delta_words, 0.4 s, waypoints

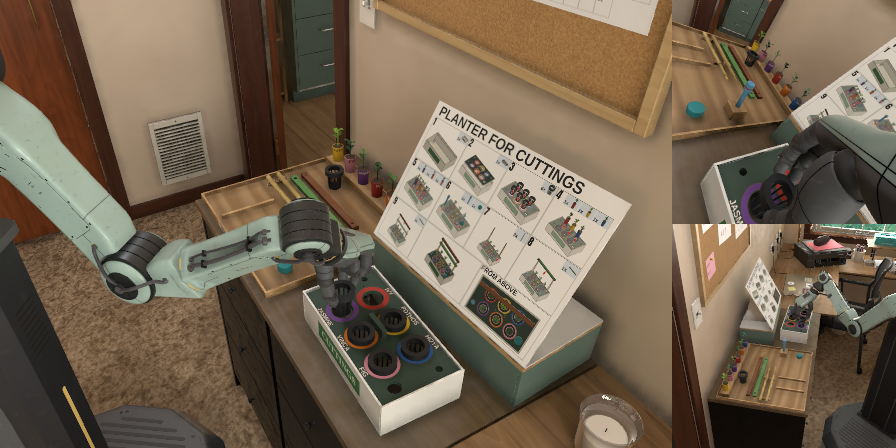R -6 713 759, 3 100 1, 47 -3 88, 41, tips 19 25 148, 31 85 150, 7 86 149, -14 52 68. Base. Camera 1604, -1 60 80, 100 2 0

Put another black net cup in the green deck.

R down 36 away 1 tipaway 0 close 15t500506499i499497500m501498500r500500500
